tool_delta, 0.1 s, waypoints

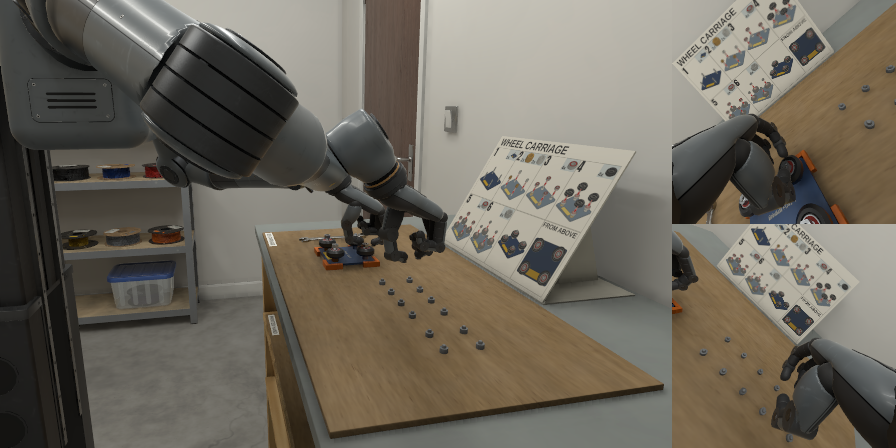R 122 244 763, 0 100 0, 93 0 38, 8, tips 17 29 108, 25 64 109, 6 43 75, -13 40 66. L 64 294 1032, -1 100 0, -98 -1 -20, 5, tips 17 -31 107, 25 -62 109, 6 -43 74, -13 -40 65. Base. Camera 1243, 0 23 97, 100 0 0

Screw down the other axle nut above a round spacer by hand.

R500500500500500500501t499499500i499500500m500500500r500500499 L500502501501499444495t500496500i499505500m500500500r500500501 B500500500
